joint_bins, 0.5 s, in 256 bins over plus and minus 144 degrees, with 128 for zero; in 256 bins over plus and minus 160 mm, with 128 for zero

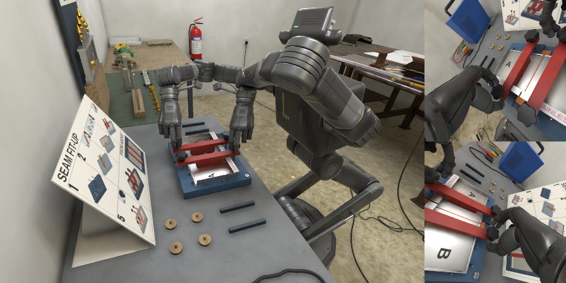R joints 107 30 -81 83 108 -68 -27, 567 -43 901, 0 0 -100, 20 98 0, 44, tips 15 17 124, 24 76 125, 6 76 125, -10 40 65, -21 39 60. L joints 141 6 -106 117 108 -99 160, 377 39 900, 0 0 -100, -52 -86 0, 44, tips 15 -17 125, 24 -76 126, 6 -77 125, -10 -40 66, -22 -39 60. Torso joints 149. Base. Camera 677 658 1353, -28 -79 -55, -95 32 2

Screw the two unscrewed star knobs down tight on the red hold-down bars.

127 123 131 119 134 118 109 79 128 130 128 128 125 128 128 125 128 128 128 128 128 128 128 131 124 123 121 139 129 136 47 129 120 126 127 133 127 128 132 127 128 128 126 129 128 127 127 128 128 128
